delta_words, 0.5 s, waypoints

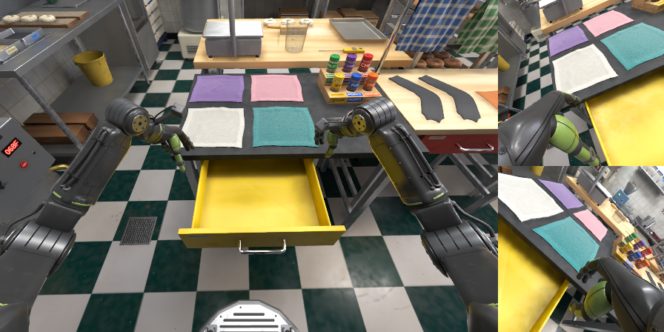R 236 473 472, 1 100 0, -16 0 99, 44, tips 15 17 124, 24 77 125, 7 77 125, -10 40 66, -22 39 59. L -192 478 435, 29 94 -18, 7 -21 -98, 96, tips 15 12 123, 24 -105 124, 6 -106 125, -10 -40 66, -22 -39 60. Base. Head 0 50. Camera 1410, 0 77 64, 100 0 0

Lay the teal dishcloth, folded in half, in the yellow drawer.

R right 1 open 1t500500500i500500500m499500500r500500500l500500500 L right 189 up 22 away 36 tipaway 12 cw 12 tipleft 16t500500500i500500500m500500500r500500500l500500500
